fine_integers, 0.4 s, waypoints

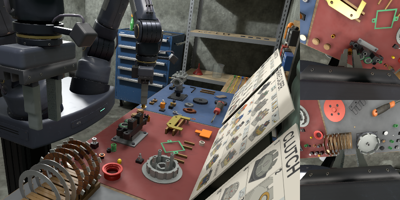R 381 -418 223, 0 0 -100, 1 -100 0, 31. L 355 40 110, 1 0 -100, 42 -91 0, 12. Base. Camera 687 -714 411, -36 87 -34, 91 41 8
38096,-41811,22309,31405,133,50,3126,35500,3951,10966,30695,6685,143,1179,0,0,0

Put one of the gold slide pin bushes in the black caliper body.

38118,-41829,22299,31399,133,51,3126,33798,1132,8535,31451,113,34,616,11,3,0
